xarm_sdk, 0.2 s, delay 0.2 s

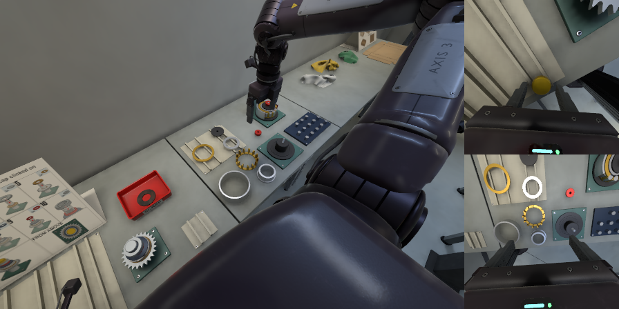R 416 -462 282, 0 0 -100, 0 -100 0, 110. L 276 266 45, 0 0 -100, -60 -80 0, 57. Base. Camera 111 -50 675, 46 -41 -79, -66 -75 0
right.set_servo_cartesian([416.0, -462.4, 281.8, -179.9, 0.1, 0.0])
right.set_gripper_position(850)
left.set_servo_cartesian([275.9, 266.2, 45.0, -179.9, 0.1, -36.9])
left.set_gripper_position(438)
base.move(0.0, 0.0, 0.0)

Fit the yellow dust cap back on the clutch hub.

right.set_servo_cartesian([416.0, -462.3, 281.8, -179.9, 0.0, 0.0])
left.set_servo_cartesian([276.8, 266.4, 32.0, -180.0, -0.3, -36.9])
left.set_gripper_position(222)
base.move(-0.1, 0.0, 0.0)
